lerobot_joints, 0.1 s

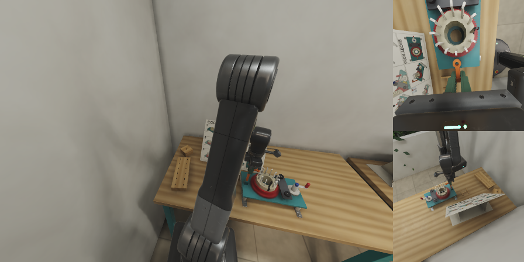R joints 24 28 102 -2 49 73, 402 -226 990, 0 -2 -100, -99 10 0, 9. Torso joints 502. Base. Camera -81 8 1562, 82 8 -57, 10 -100 0
{"j1.pos": 23.7, "j2.pos": 28.2, "j3.pos": 102.4, "j4.pos": -1.5, "j5.pos": 48.9, "j6.pos": 73.0, "grip.pos": 8, "t1.pos": 502.5, "forward.pos": 0.0, "left.pos": 0.0, "turn_left.pos": 0.0}

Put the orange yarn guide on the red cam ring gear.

{"j1.pos": 23.7, "j2.pos": 28.3, "j3.pos": 102.3, "j4.pos": -1.6, "j5.pos": 49.0, "j6.pos": 73.1, "grip.pos": 18, "t1.pos": 502.4, "forward.pos": 0.0, "left.pos": 0.1, "turn_left.pos": 0.0}
